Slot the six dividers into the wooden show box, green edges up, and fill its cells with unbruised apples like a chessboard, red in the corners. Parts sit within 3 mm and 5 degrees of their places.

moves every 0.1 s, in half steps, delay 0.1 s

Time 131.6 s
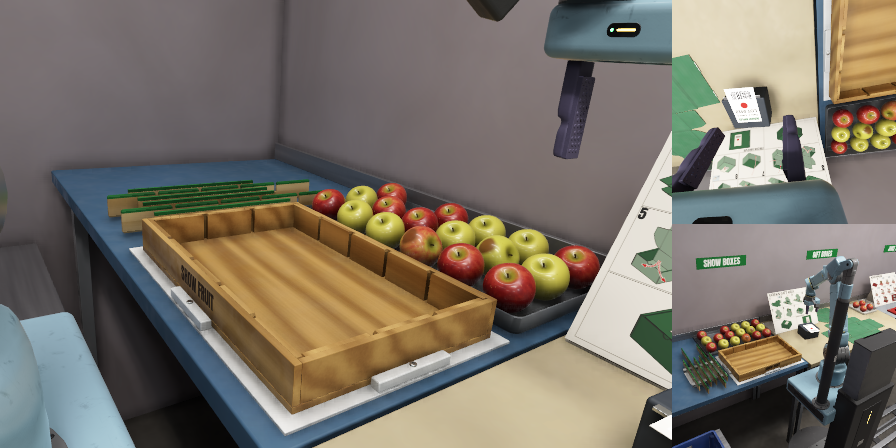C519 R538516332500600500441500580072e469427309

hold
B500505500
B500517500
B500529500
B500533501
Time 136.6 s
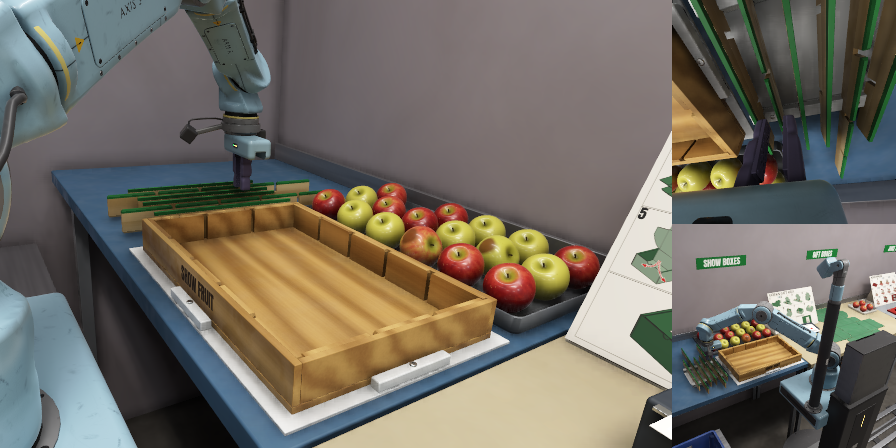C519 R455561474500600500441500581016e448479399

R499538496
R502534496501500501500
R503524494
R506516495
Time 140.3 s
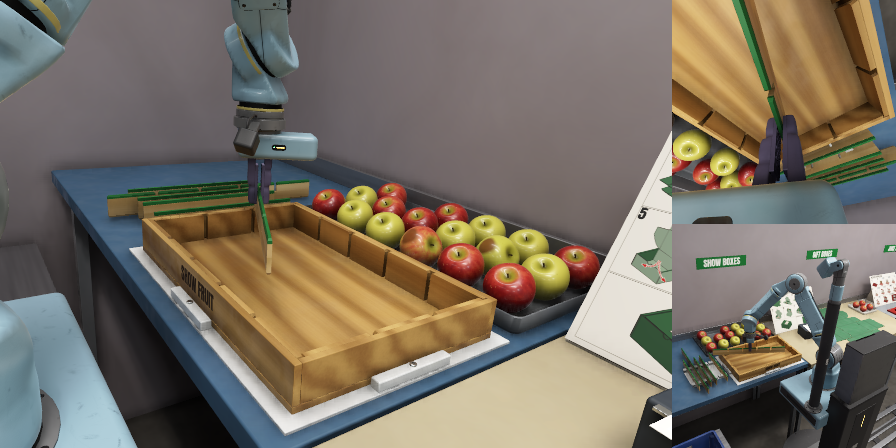C519 R472552415500600498403500477004e468442360

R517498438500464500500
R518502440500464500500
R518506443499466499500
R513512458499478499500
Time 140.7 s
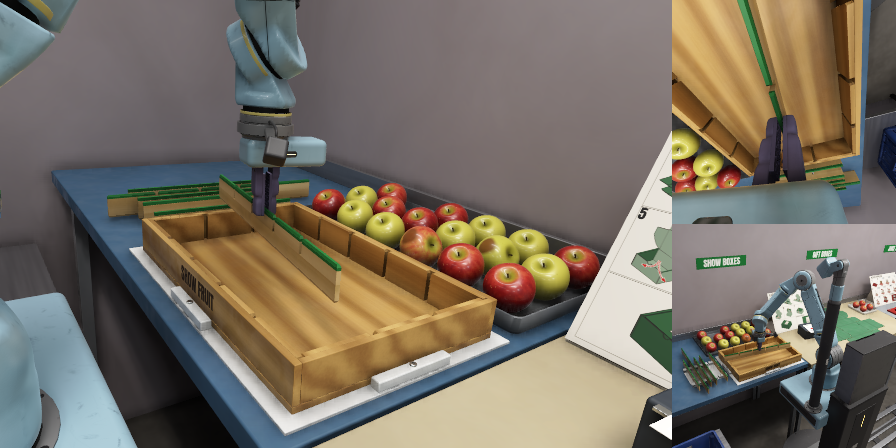C519 R475552403501600499411500454004e470438350

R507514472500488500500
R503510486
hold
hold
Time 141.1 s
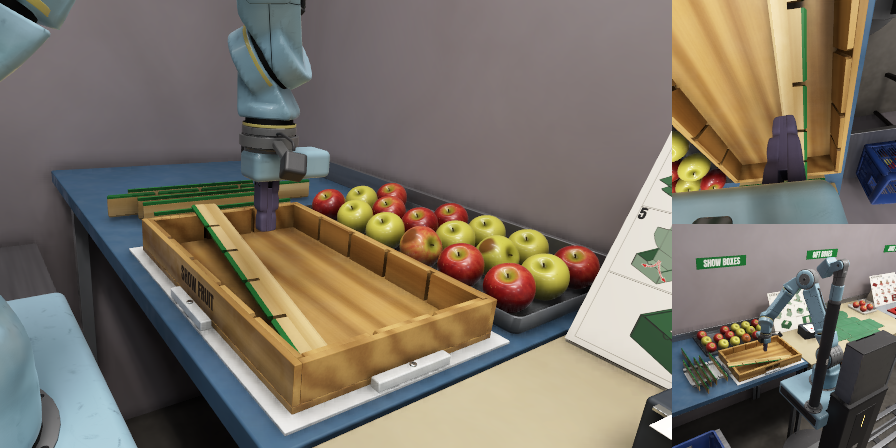C519 R478554395501600499419500441000e471438347

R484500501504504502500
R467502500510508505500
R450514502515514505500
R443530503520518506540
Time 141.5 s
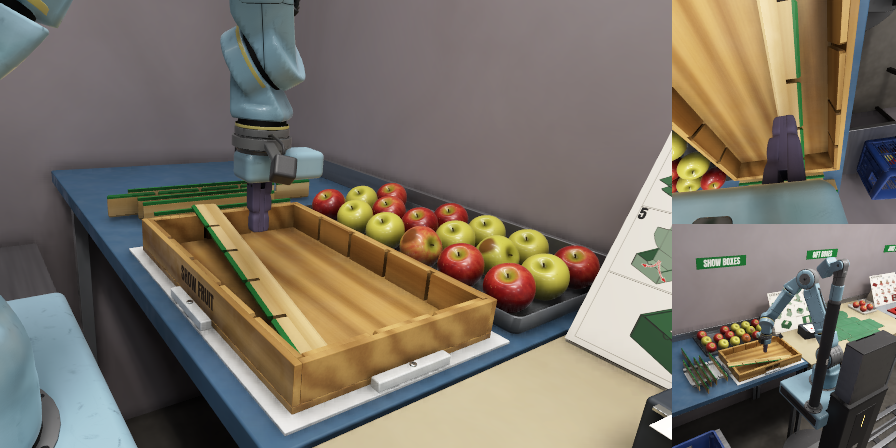C519 R474555395500600502418501443000e470437347

R459536503514512503540
R482534501504506502540
R494520500500502500540
R500506500500500500529
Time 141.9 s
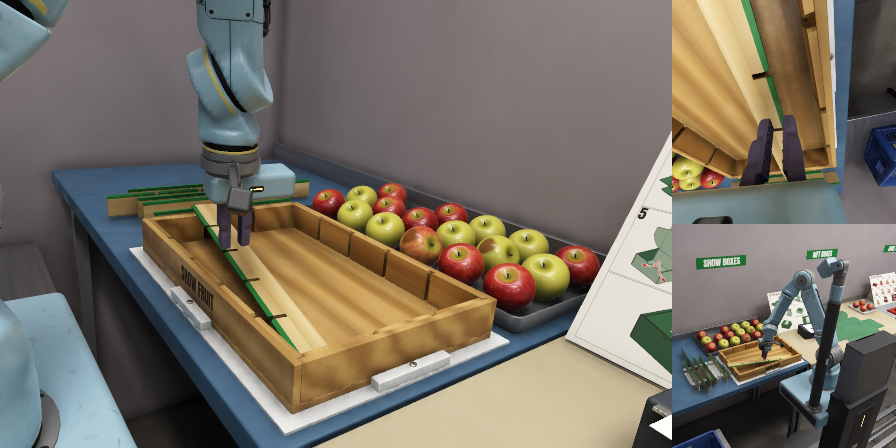C519 R466562396498599511413504451019e467438352

hold
hold
hold
R500502500
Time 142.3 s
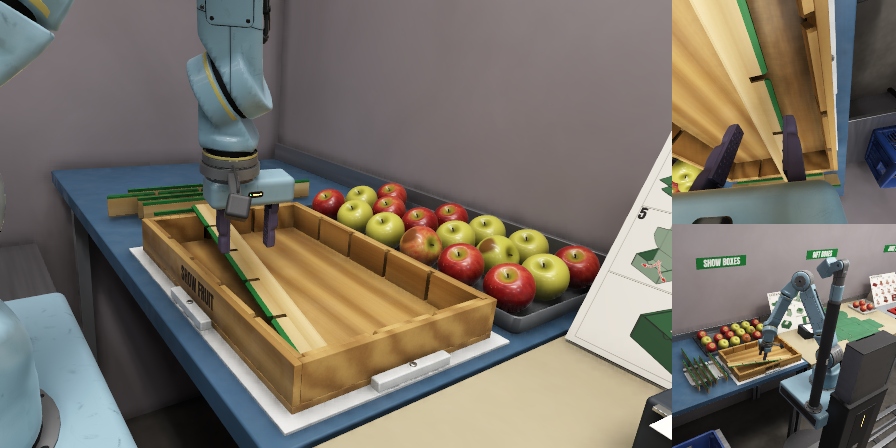C519 R466562396498599511413504451048e467439353

R500506500
R501510501
R501510501
R503510500
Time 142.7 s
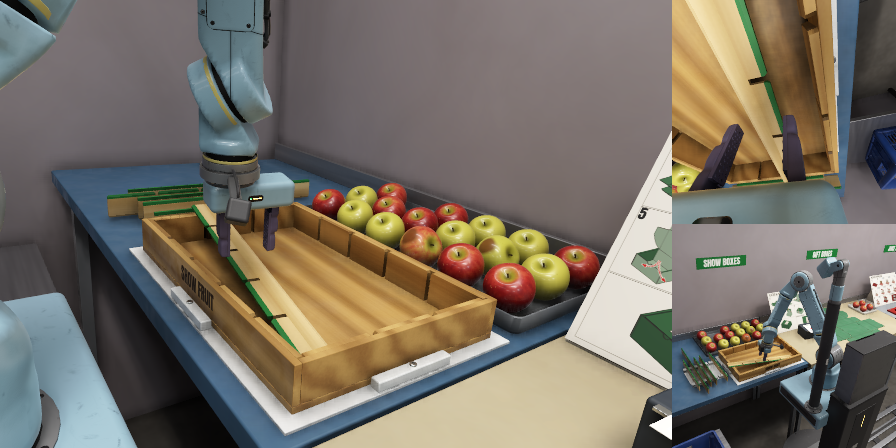C519 R466564396498599511413503451048e467439354

R503510500501498499500
R501512501
R501512501
R501512501
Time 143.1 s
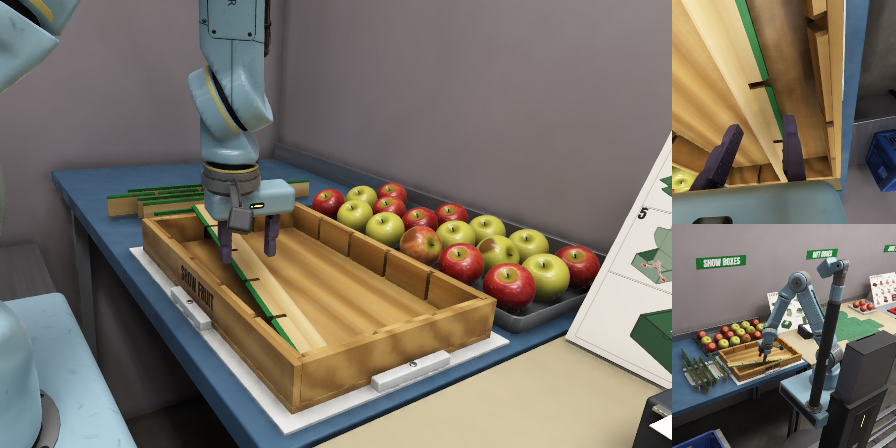C519 R466566396498599512413504450048e467441357

R500510500
R499510501
R500510503
R500508503
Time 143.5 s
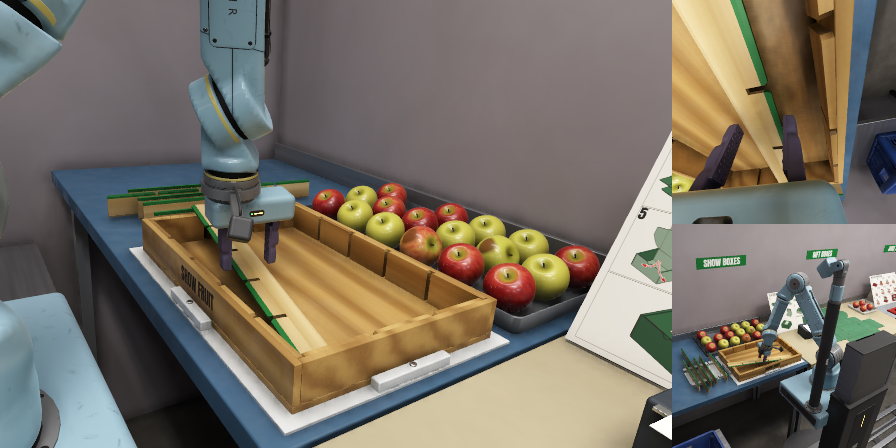C519 R466569396498599512413504450048e467442359

R501506501
hold
R504502502
R504500502
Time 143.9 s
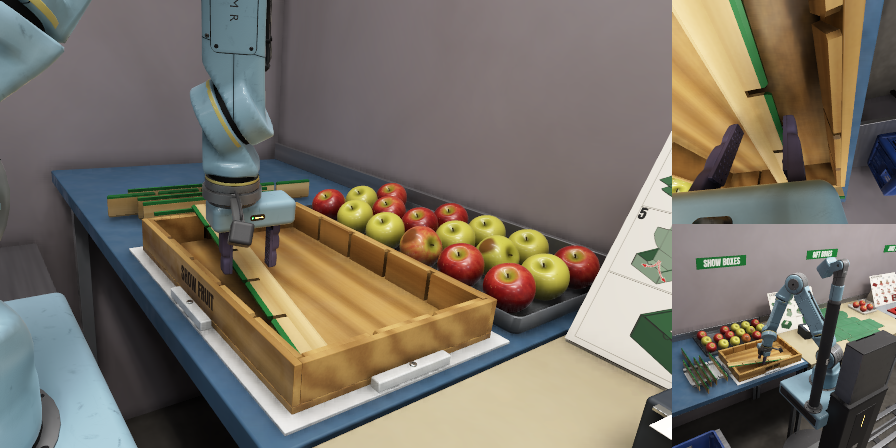C519 R466570396498599512413504451048e467443361

hold
R501500501
hold
hold
R500500500500500500484
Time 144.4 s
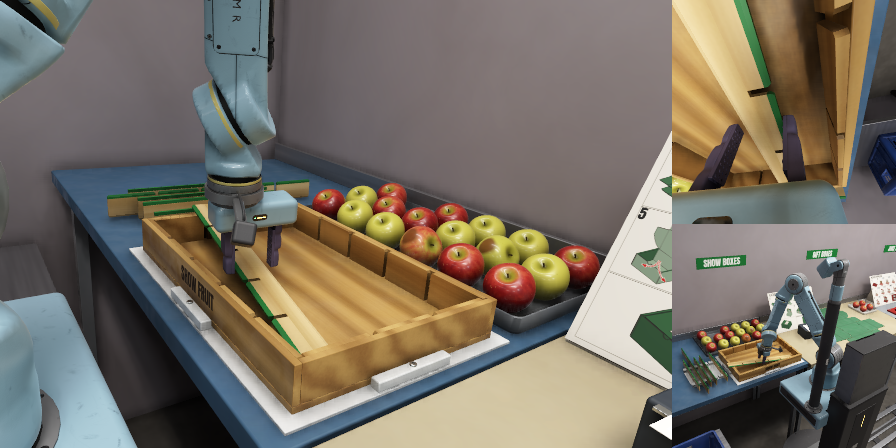C519 R467570397498599512413504450048e468443361

hold
hold
hold
hold
hold
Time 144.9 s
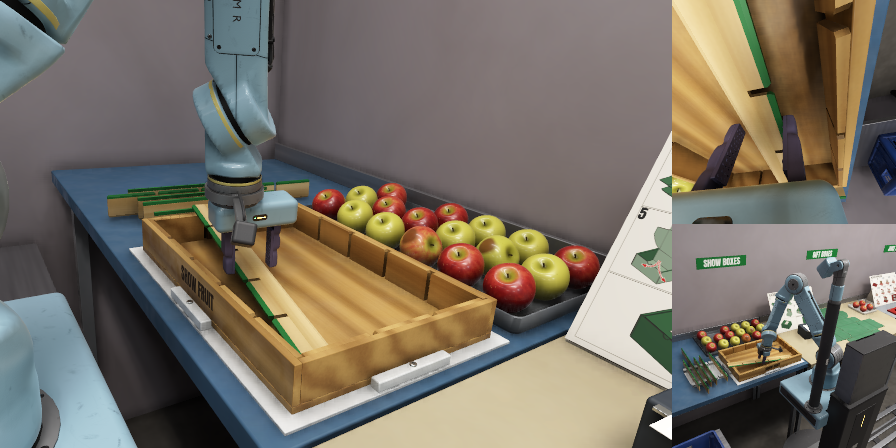C519 R467570397498599512413504450042e468443361

hold
hold
hold
R499500499500500500490
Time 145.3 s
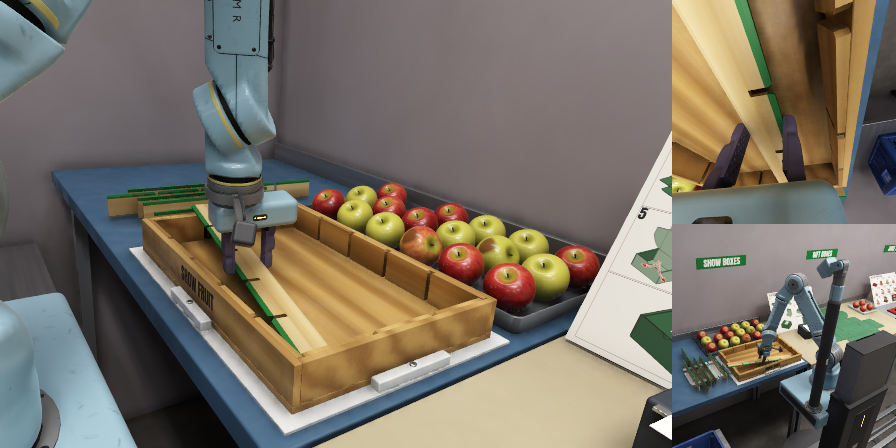C519 R467570397498599512413504450039e468443361

hold
R500500500
hold
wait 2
R500482500
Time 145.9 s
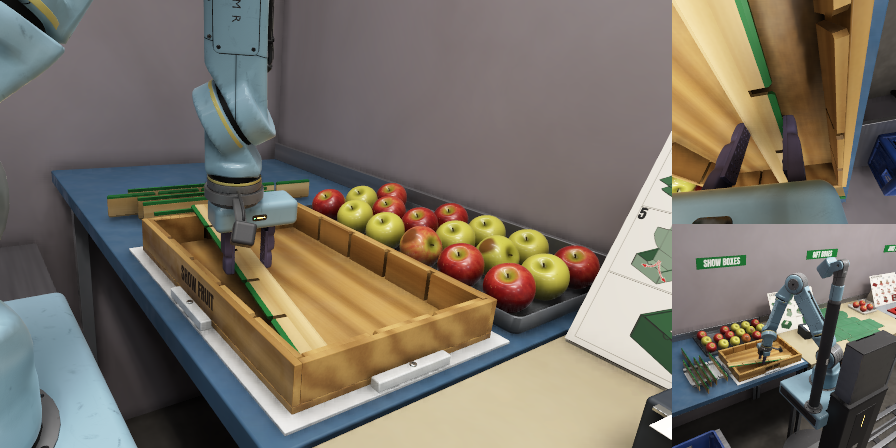C519 R467570397498599512413504450039e468443361

R500462500
R503442500
R507432502500502500500
R515446505497514500500
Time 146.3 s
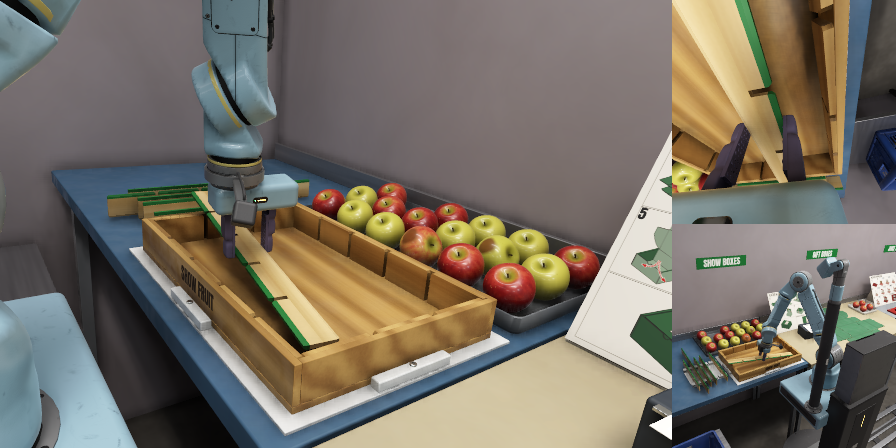C519 R467562397498599512413505451039e468439353

R524468508496528501500
R526488511493534501500
R528494510494536500500
R528498510494538500500
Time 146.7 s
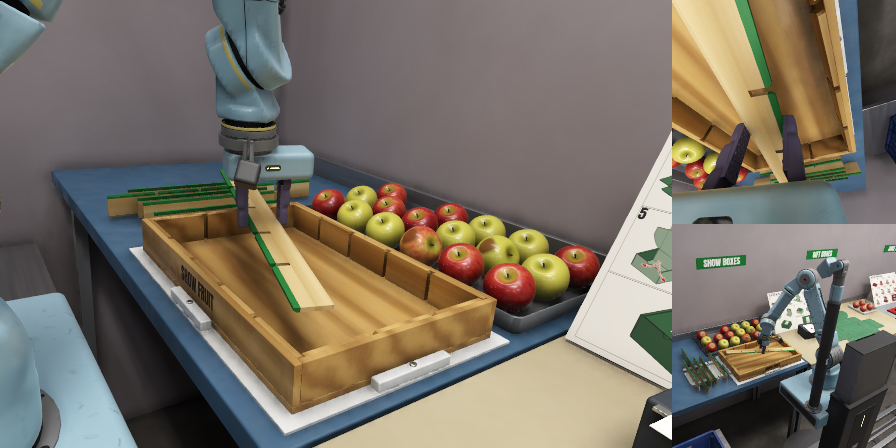C519 R472554398500600509406503466039e467436348

R528500510493538501500
R528502510493538501500
R529504511493538501500
R531512510496534501500
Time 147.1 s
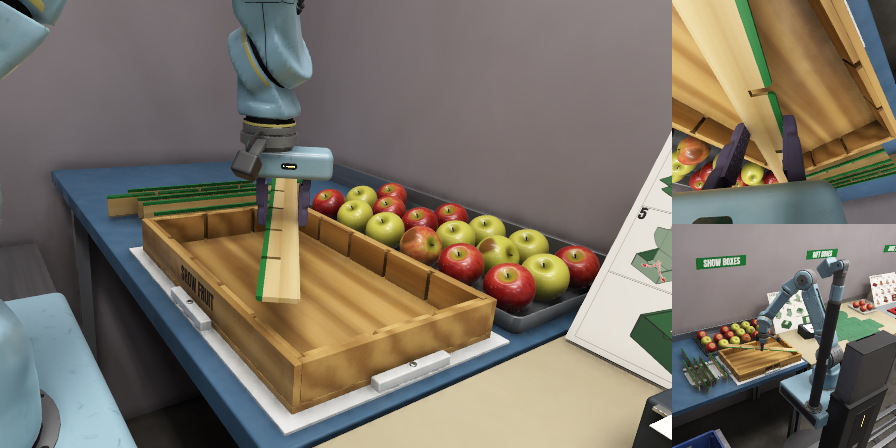C519 R478554400501600504400501495039e467437351

R529524508496528501500
R520534504497516500500
R510536502
R503524500500500500500
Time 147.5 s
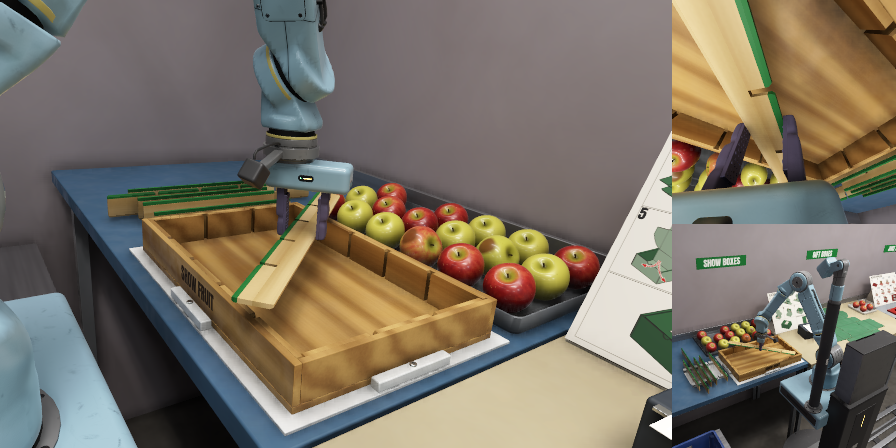C519 R484559402500600501401500515039e471441356

hold
hold
hold
hold
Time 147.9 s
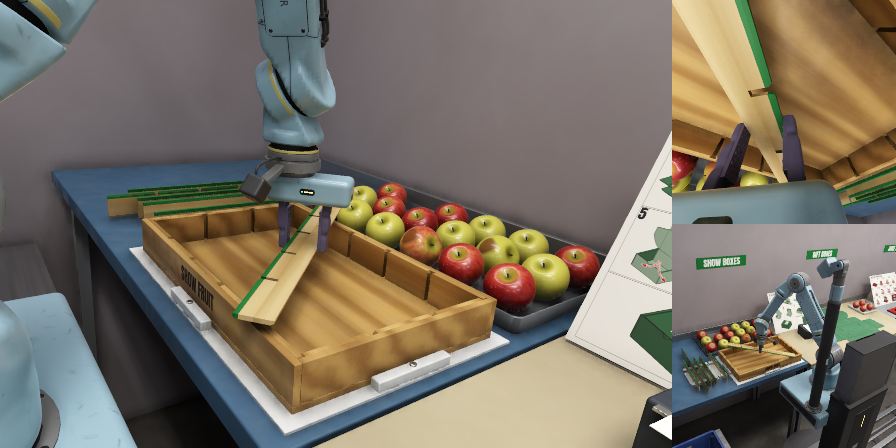C519 R484562402500600501401500515039e472443358

R497506500
R497512500
R500512500
R500510500
R500508500
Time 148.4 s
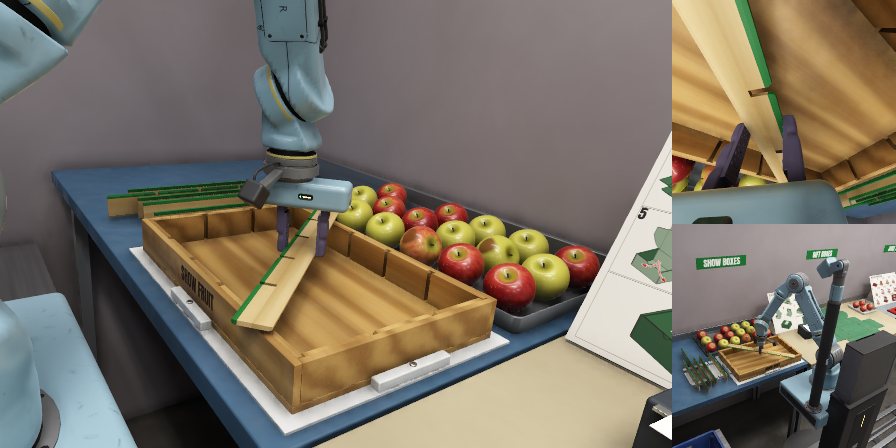C519 R484563402500600501401500515039e472444359

R500506500
hold
hold
R500500500500500500500
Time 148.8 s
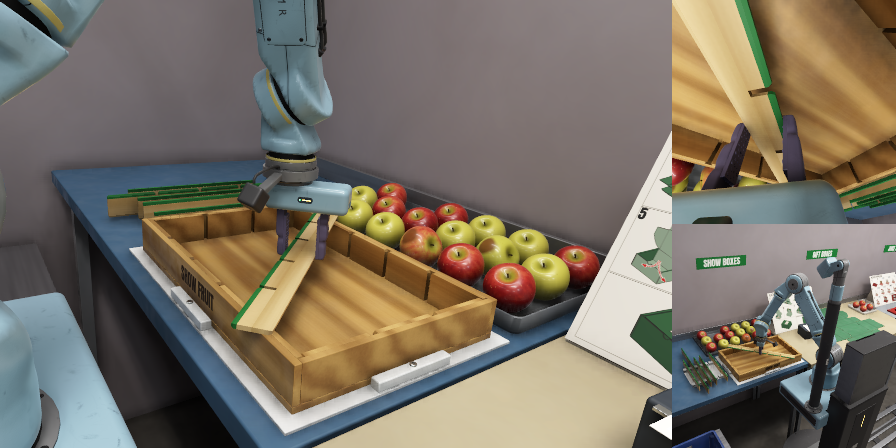C519 R484565402501600501401501515039e472444360

R501500501
hold
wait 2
R500500500500500500511
hold
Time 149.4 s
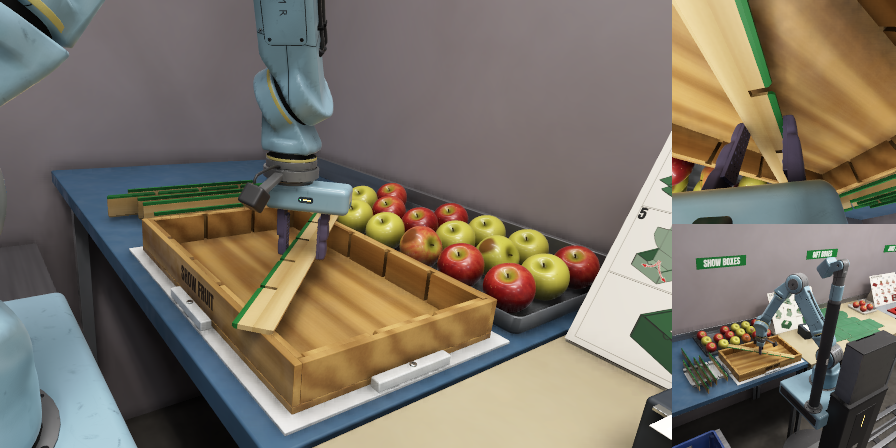C519 R484565402501600501401501515039e472445360

hold
hold
hold
hold
R494486500
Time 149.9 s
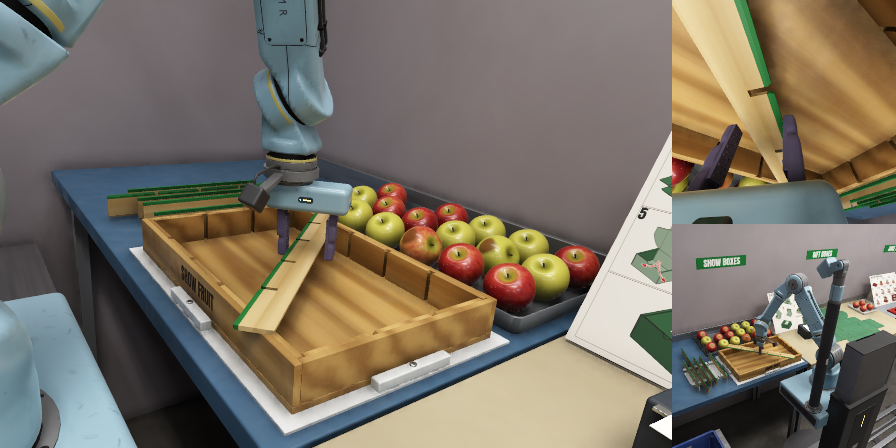C519 R484565402501600501401501515050e472445360

R492474500
R494468500499500490500
R497470500497500479478
R496480501494500470500e434484514
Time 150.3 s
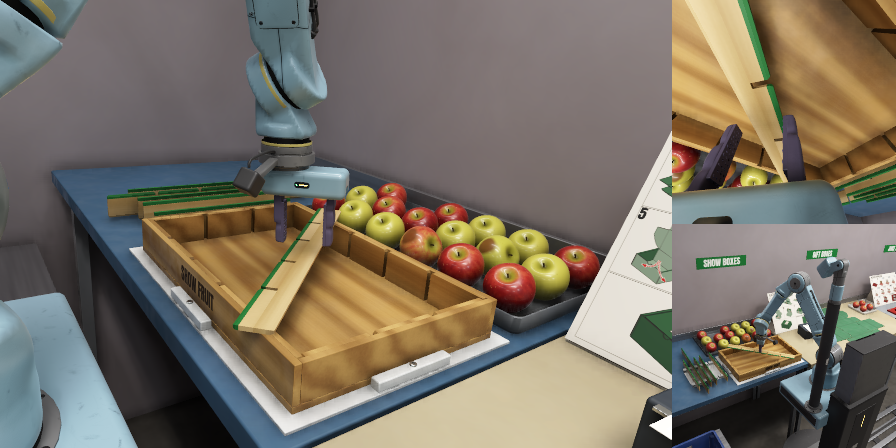C519 R483559402506600500401506515050e468442358

R496492501494500464500e437494526
R496498501494500462500e429500533
R496498501494500462500
R496500501493500460500
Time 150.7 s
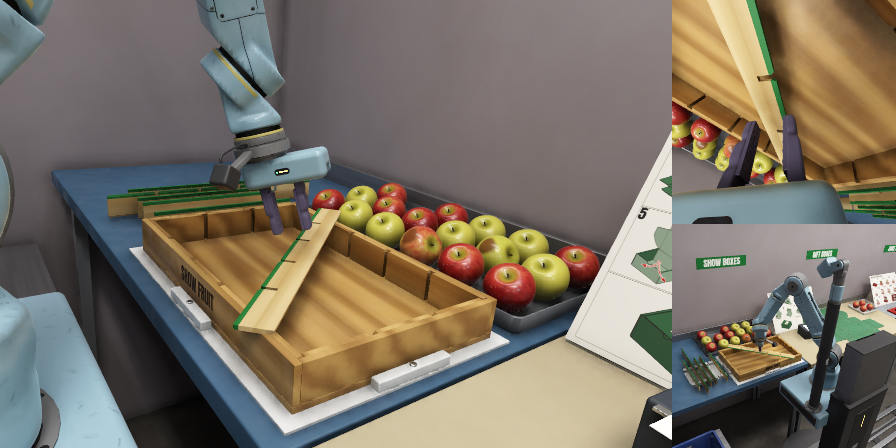C519 R482557402528596496405528515028e454440363

R497500500492500461500
R497502500493500463500
R500504503494500462500
R501506501493500460500
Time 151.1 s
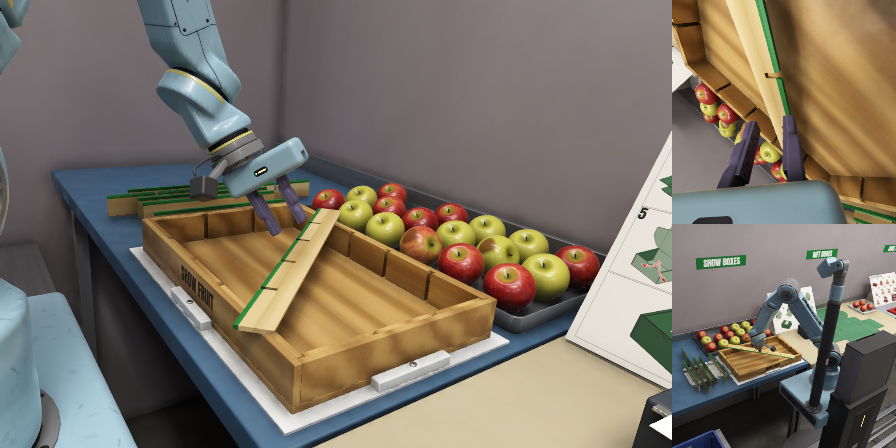C519 R481557402557582492419557512028e437443371

R500506500494500464500
R499518499497500476500
R497528500
R500522500
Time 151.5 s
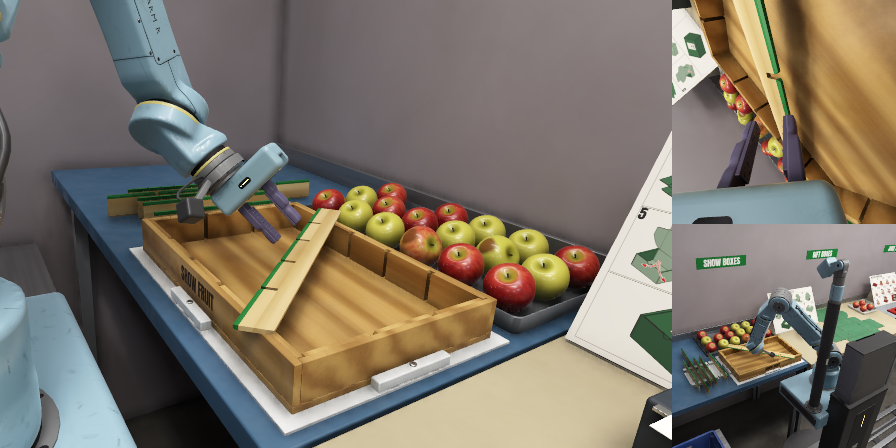C519 R481560403573567489434574510028e424451380

hold
hold
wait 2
R509510497500502500500
R519520496
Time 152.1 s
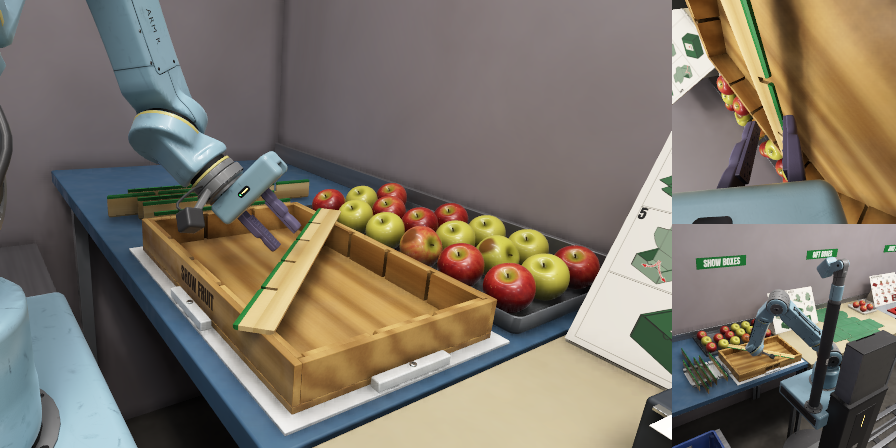C519 R481562403573567489434574510028e423453382

R521522497
R517518498
R513512499
R510504499500500500490
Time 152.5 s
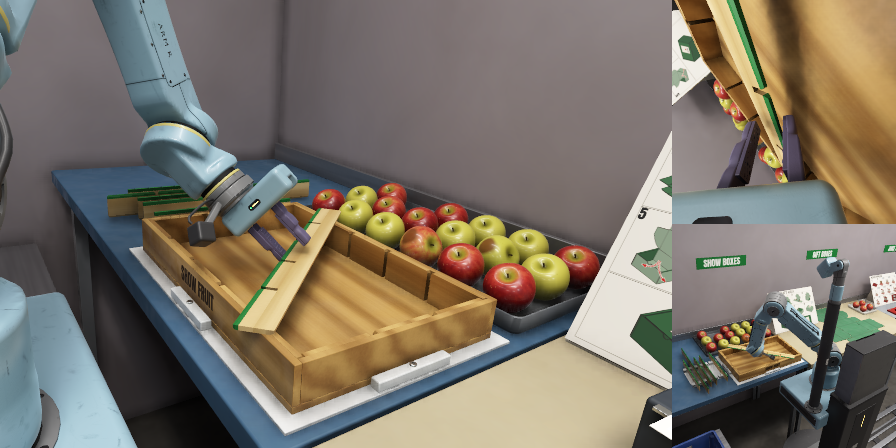C519 R485566402573567488434574511028e425457386

R507490499
R504480499500500500485
R504478499
R507480499500500500493
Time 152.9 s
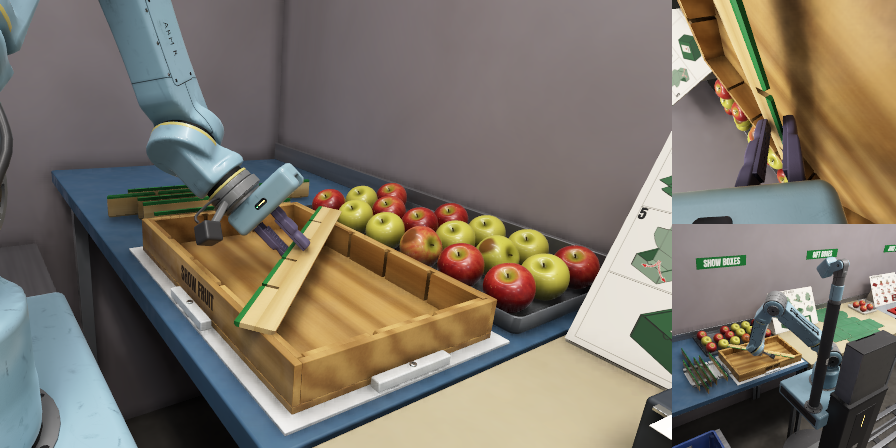C519 R486565402573567488434574511015e426456385

R510480499500500500487
R511482498
R507488499
R503490500
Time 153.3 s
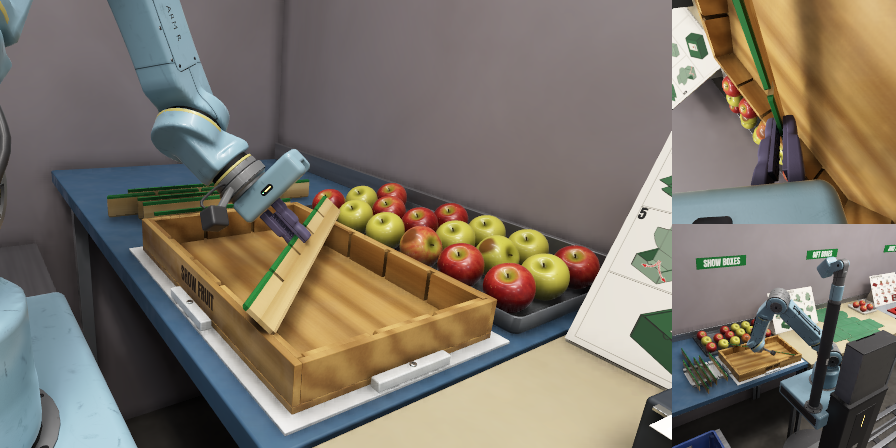C519 R489560401573567489434574511005e427453382

hold
hold
hold
R499484501
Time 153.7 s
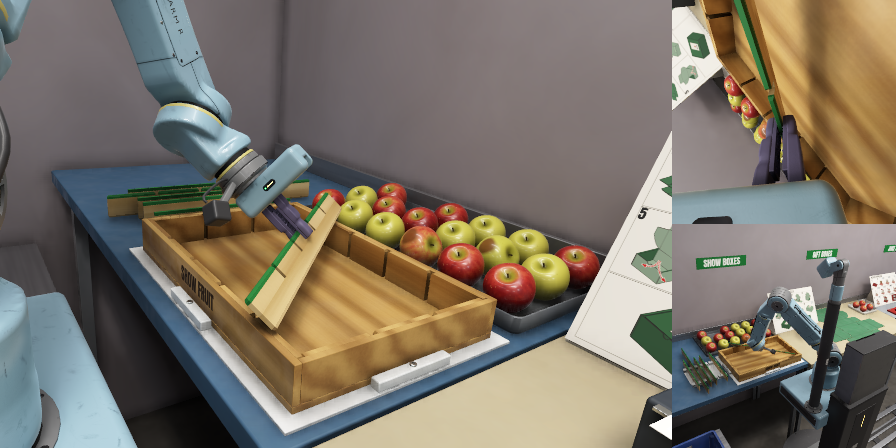C519 R489559401573567488434574511004e428452381

R497464500
R495436494
R490422490500498503500
R488444490500490511500
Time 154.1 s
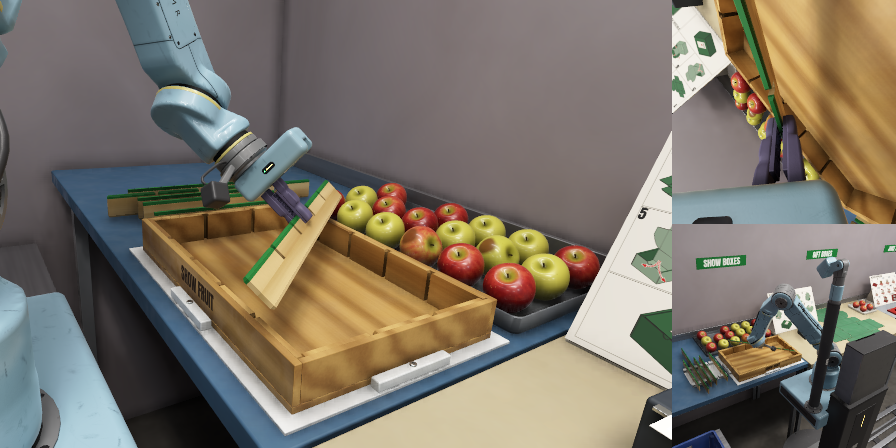C519 R488551401573567489434574511004e428446375

R489478494501480521500
R489494494502476526500
R486500491500476527500
R485504492499474528500
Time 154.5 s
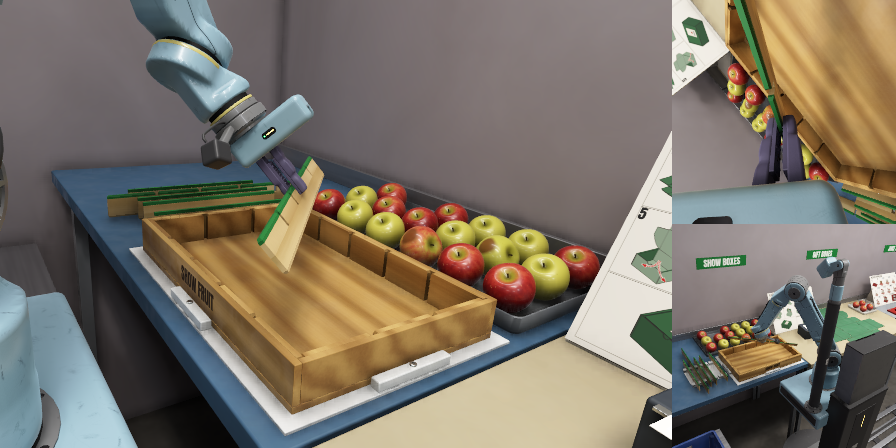C519 R486544399564576498424564502004e433436361

R485506492499474528500
R485508492496476528500
R486512494495476527500
R489514494495476527500
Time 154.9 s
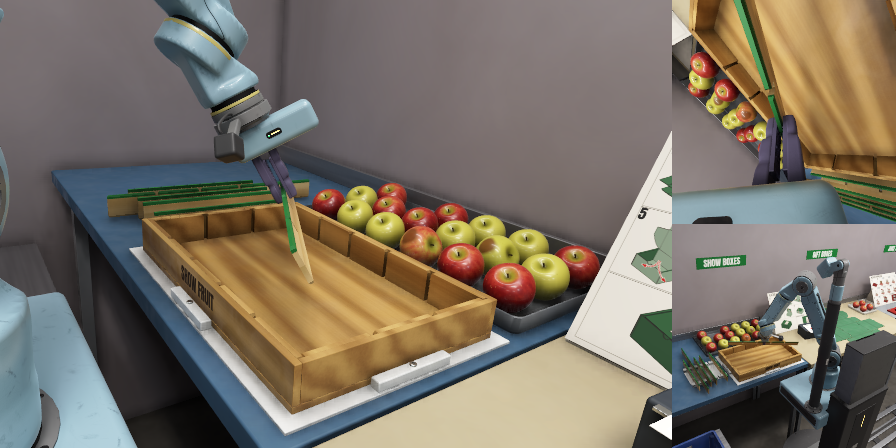C519 R482545397547588507413547485004e440432353

R489514494492474527500
R490514495492474527500
R490516495489474526500
R493516495488474525500
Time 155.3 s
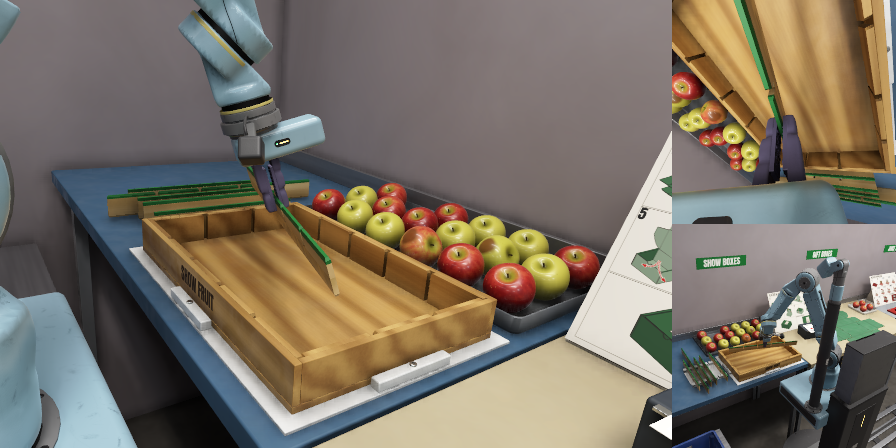C519 R480548396527596509410529466004e450432349

R494516497488474525500
R493516495486476524500
R494516497488478522500
R496518498492484515500
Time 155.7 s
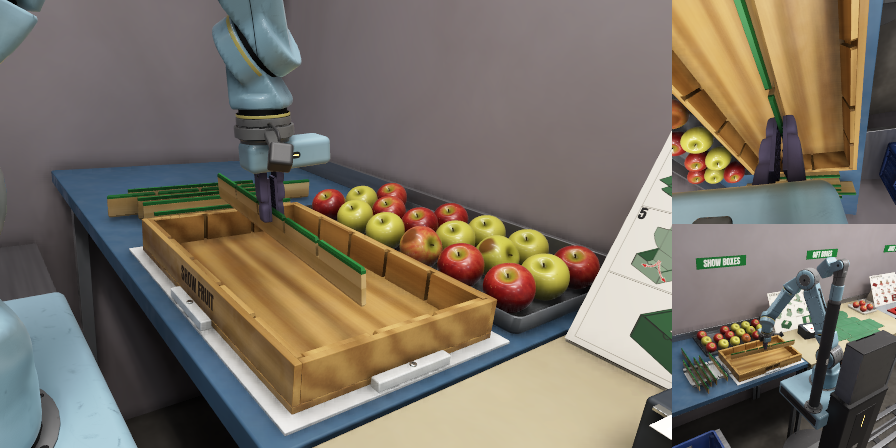C519 R478552395508600502415508448004e463435348

R499518499495492507500
R499512499
hold
hold
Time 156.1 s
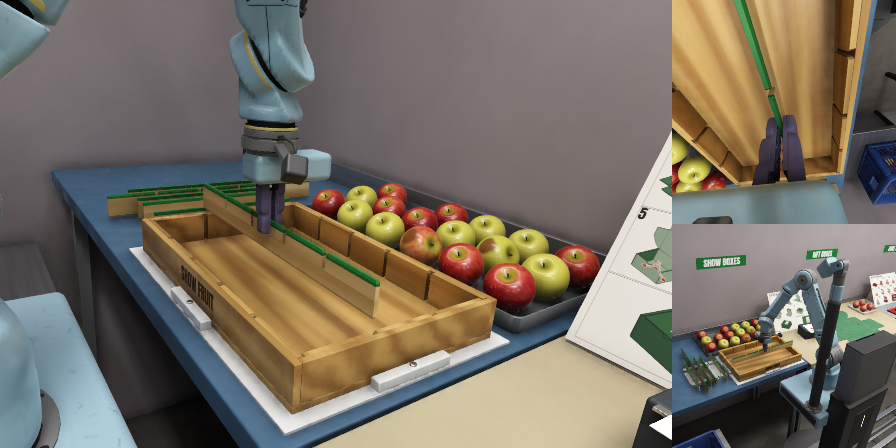C519 R478555395501600498419500442004e468437350

hold
hold
R501504499499498499500
R501510499
R501512499
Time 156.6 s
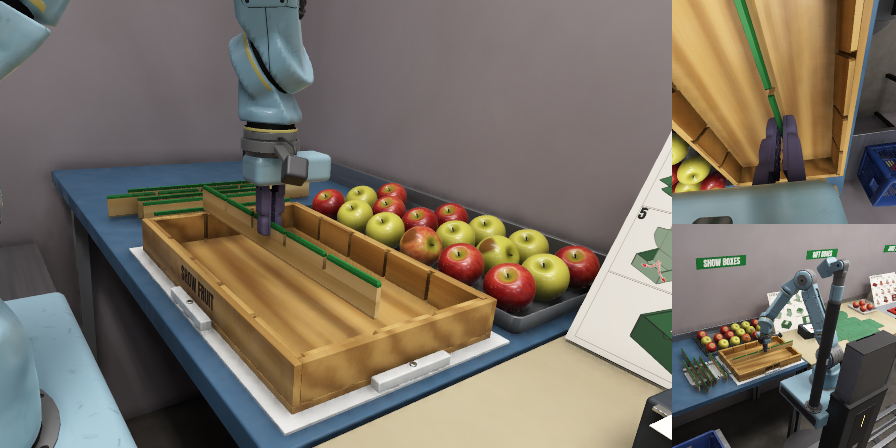C519 R478556395502600498419500441004e468438350

R500512500
R499510501
R497510503
R499510501
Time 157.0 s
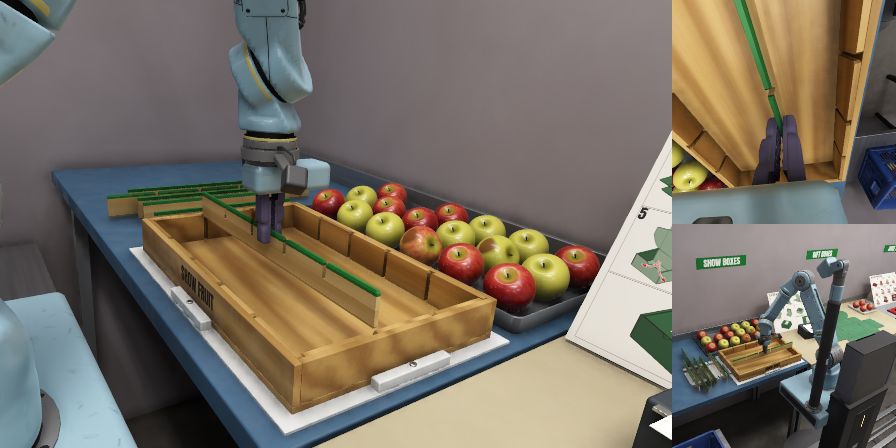C519 R478558395502600498419500441004e469439352

R500514500501500501500
R501522499
R501528499501498501500
R500530500501500501500
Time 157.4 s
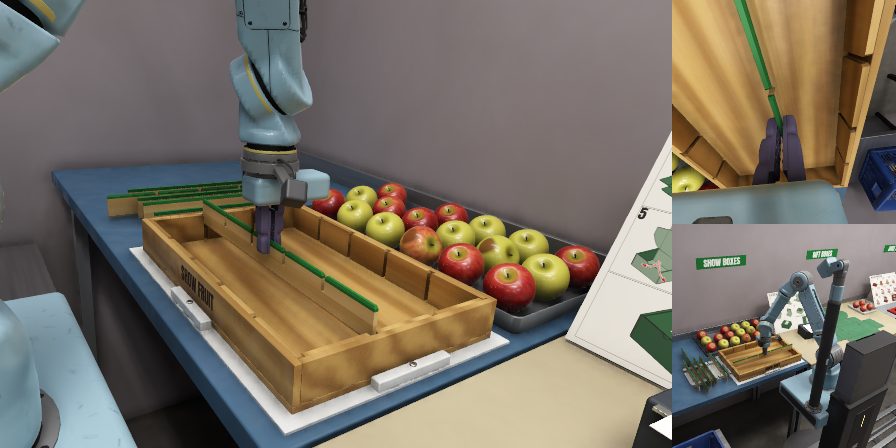C519 R478562395501600499419500441004e470441354

R500528500
R500524500
R500518500
R499510499
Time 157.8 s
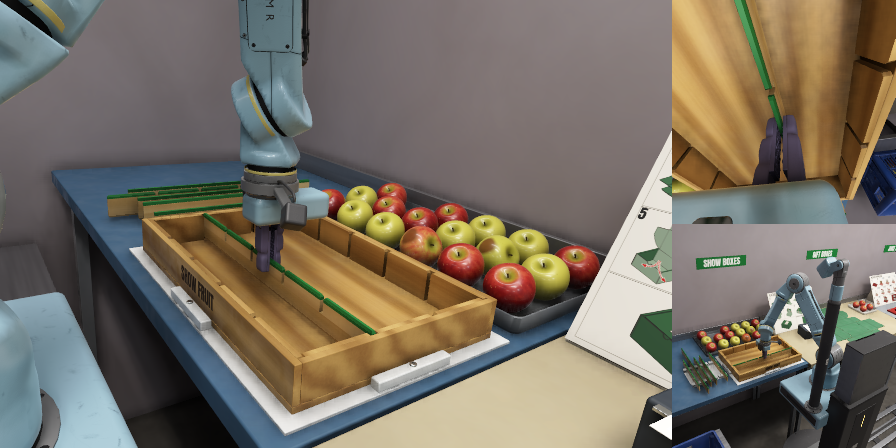C519 R478568395500600499419500441004e472444359

hold
hold
R500500500
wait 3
R500500500500500500510
hold
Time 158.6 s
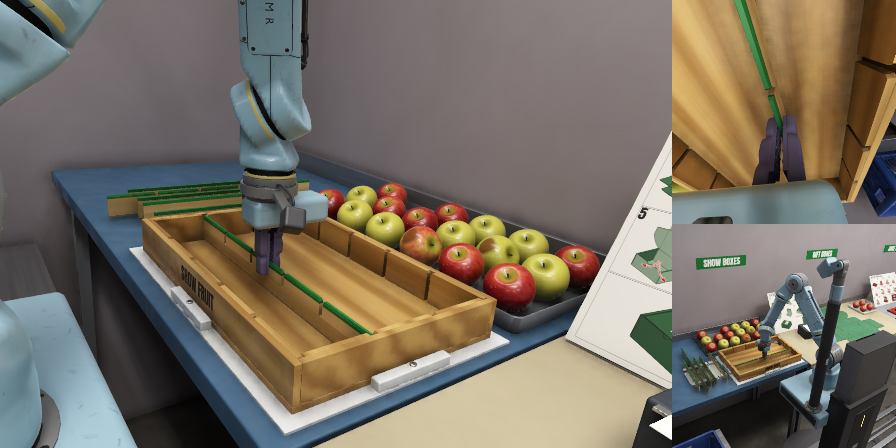C519 R478569395500600499419500441004e473445360

hold
hold
hold
hold
R497484497
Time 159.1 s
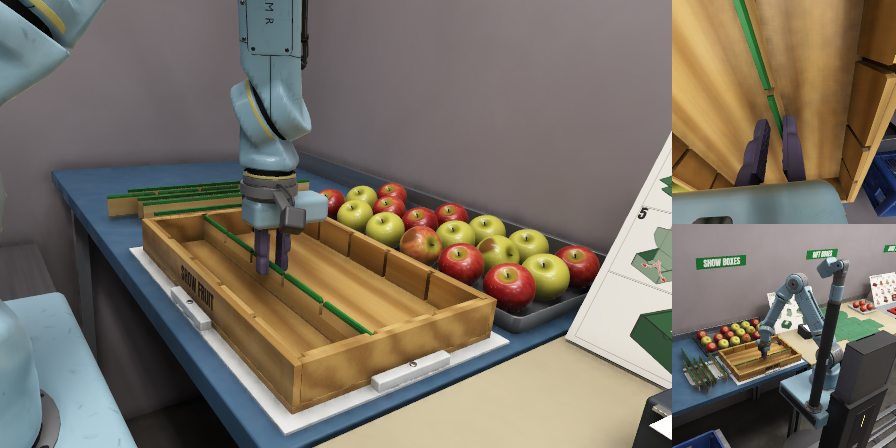C519 R478569395500600499419500441016e473445360

R494466497
R490446510501510501500
R486438532501522501500
R479456557501532501500
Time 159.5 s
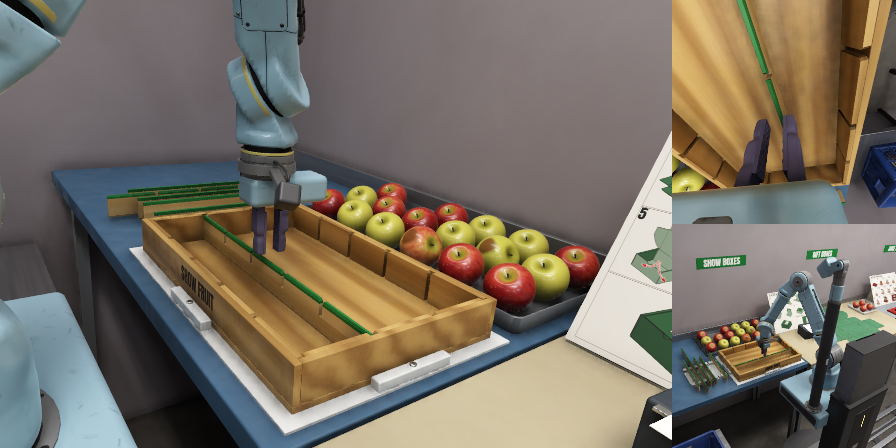C519 R476560397500600500416500445016e470441355

R472482575503536503500
R470498582504538502500
R468500584503538500500
R468502584503538500500
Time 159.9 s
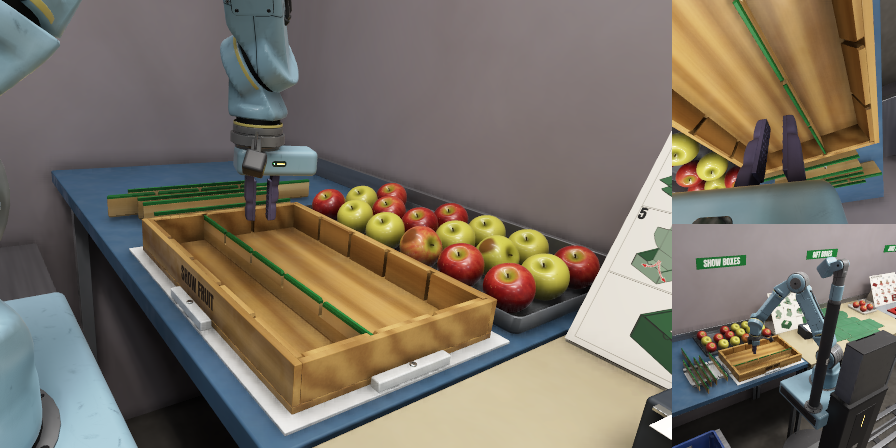C519 R470556412499600502405500470016e465441359

R468502587503540500500
R468502584504538499500
R468502584504538499500
R470502585506538500500
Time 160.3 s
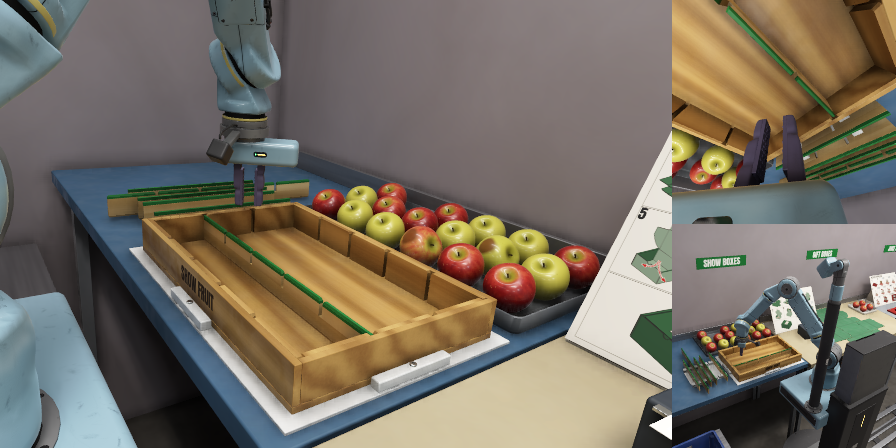C519 R463556431500600505400500499016e459446370

R470500582506538500500
R470500582504538499500
R470502582503538497500
R470502585504538499500
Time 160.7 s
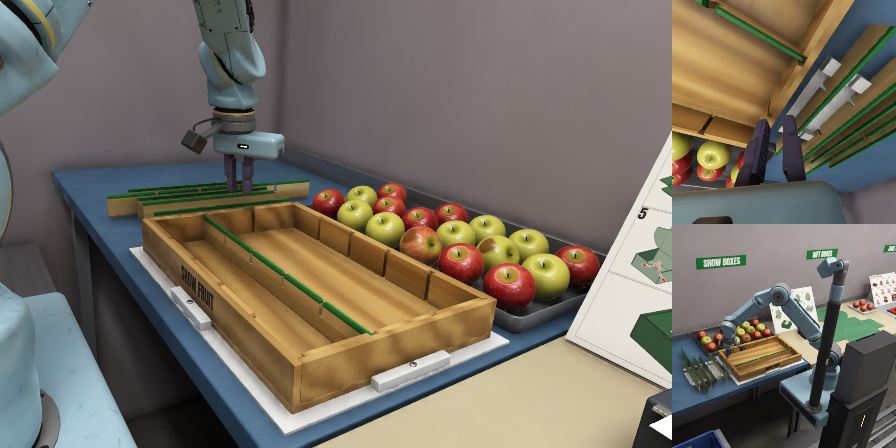C519 R458556447502600507403500524016e451453381

R471502584504538499500
R470504585504538499500
R468508584503538497500
R471510581503538497500
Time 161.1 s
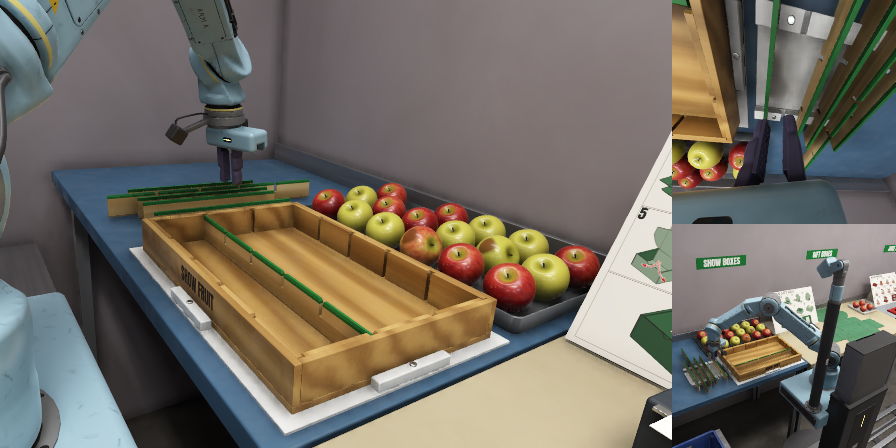C519 R450557468506599509416500555016e443464391

R471514581503536497500
R473518577503534497500
R475520570503532497500
R481518556504524499500
